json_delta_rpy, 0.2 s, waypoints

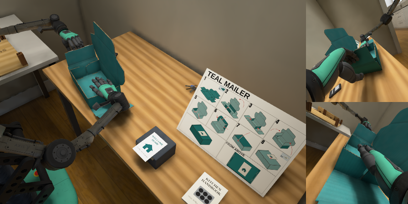R 533 -32 12, -12 46 -88, 13 89 45, 29, tips 52 104 75, 26 143 96, 4 153 102, -17 142 101, -40 123 85. L 534 255 111, -2 -57 -82, -21 81 -55, 46, tips 15 -16 124, 21 -77 126, 4 -77 125, -12 -78 122, -28 -80 110. Base. Camera 277 -841 848, 40 56 -73, 82 -57 0

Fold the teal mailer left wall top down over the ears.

{"right": {"position": {"x": -3.0, "y": 0.0, "z": -9.7}, "rotation": {"roll": 0.5, "pitch": 0.3, "yaw": -0.1}, "thumb": {"thumb_x": 0.7, "thumb_y": 0.2, "thumb_z": -0.1}, "index": {"index_x": -0.1, "index_y": 0.0, "index_z": 0.0}, "middle": {"middle_x": 0.1, "middle_y": 0.1, "middle_z": -0.1}, "ring": {"ring_x": -0.7, "ring_y": 3.2, "ring_z": -4.2}, "little": {"little_x": 0.1, "little_y": -0.8, "little_z": 0.6}}, "left": {"position": {"x": 5.6, "y": -30.1, "z": 1.5}, "rotation": {"roll": -0.3, "pitch": -5.5, "yaw": -8.4}, "thumb": {"thumb_x": 0.1, "thumb_y": -0.1, "thumb_z": 0.0}, "index": {"index_x": 0.1, "index_y": -0.1, "index_z": 0.0}, "middle": {"middle_x": 0.1, "middle_y": -0.7, "middle_z": 0.0}, "ring": {"ring_x": 0.0, "ring_y": 0.2, "ring_z": 0.0}, "little": {"little_x": 0.9, "little_y": 0.2, "little_z": 0.0}}, "base": {"forward": -0.1, "left": 0.0, "turn_left": 0.0}}
